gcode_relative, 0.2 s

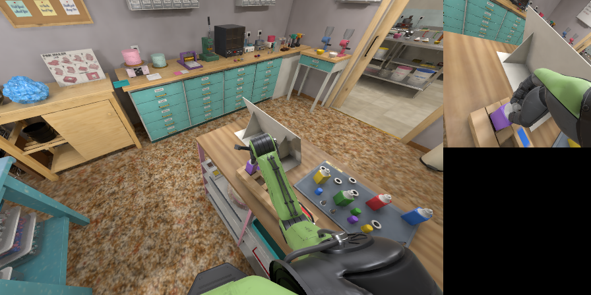R 514 -303 139, 0 0 -100, 82 -57 0, 15, tips 14 27 124, 23 56 125, 6 59 126, -10 43 56. Base. Head -17 46. Camera 127 -24 682, 66 -21 -72, -30 -95 0

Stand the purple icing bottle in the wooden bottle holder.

G91 G1 X-0.1 Y0.4 Z-4.6 A0.2 B0.4 C0.5 S0.5
